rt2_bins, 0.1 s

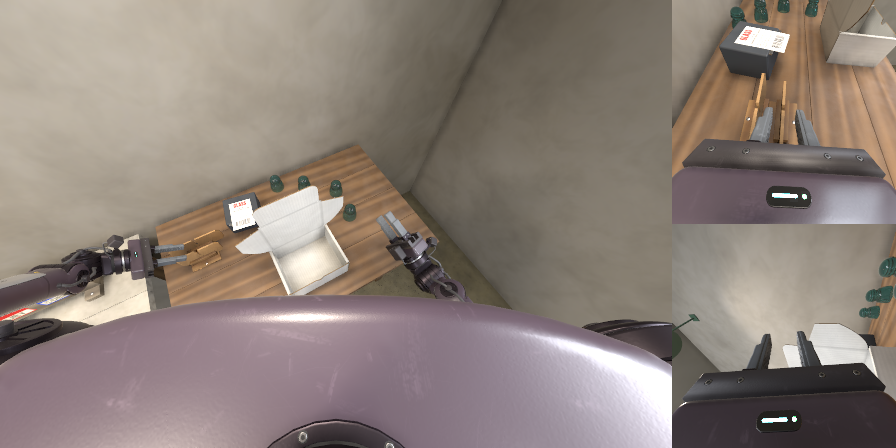R 423 -135 225, 70 60 39, 25 31 -92, 36. L 370 499 92, 40 -72 -57, -87 -49 0, 32. Base. Head 0 62. Camera 117 2 770, 47 0 -88, 0 -100 0

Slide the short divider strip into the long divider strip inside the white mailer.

0 128 128 128 128 128 128 171 128 128 122 128 128 128 181 128 128 128 128 128
